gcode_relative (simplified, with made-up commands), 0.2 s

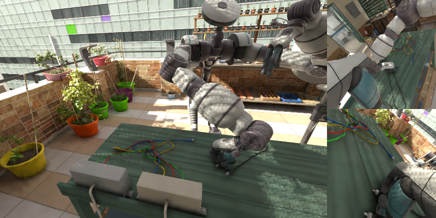R 760 -190 0, 6 3 -100, -91 -40 -7, 0, tips 24 45 132, 27 70 135, 9 55 86. L 588 73 392, 0 1 -100, -58 82 1, 119, tips 22 14 152, 30 -130 154, 6 -130 154. Base. Camera 1233 -474 568, -88 6 -47, 9 100 -4

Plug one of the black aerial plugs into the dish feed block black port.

T1 M100 (middle) 0.0 0.1 -3.7
